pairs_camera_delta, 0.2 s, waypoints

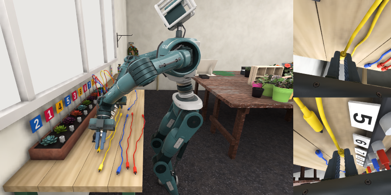R -191 66 1117, -1 49 87, -100 -5 2, 11. L -207 216 681, -4 93 -36, 100 3 -3, 11. Base. Camera 466, 1 -94 -33

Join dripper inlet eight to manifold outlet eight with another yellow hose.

R: position x=-3 y=-41 z=+3 rotation rx=-6.6 ry=+1.7 rz=+3.3 grip=-11 | L: position x=-10 y=-43 z=+11 rotation rx=+6.9 ry=+0.2 rz=-0.3 grip=-11 | base forward=+0 left=+0 turn_left=+0.0
